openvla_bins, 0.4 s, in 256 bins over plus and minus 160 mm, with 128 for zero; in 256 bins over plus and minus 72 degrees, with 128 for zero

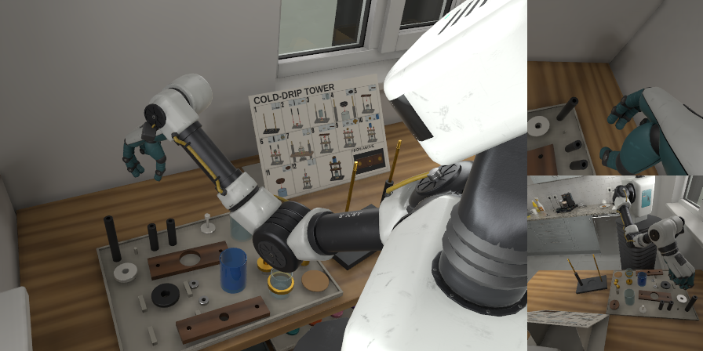R -247 -7 974, -3 81 59, -92 -26 30, 33, tips 15 23 124, 24 71 125, 6 71 126, -10 40 66, -22 39 60. Base. Camera 825, 4 -80 -60

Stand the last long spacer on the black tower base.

69 166 129 128 128 128 88 128 128 128 128 128 128 128 128 128 128 128 128 128 128 128 128 128 128
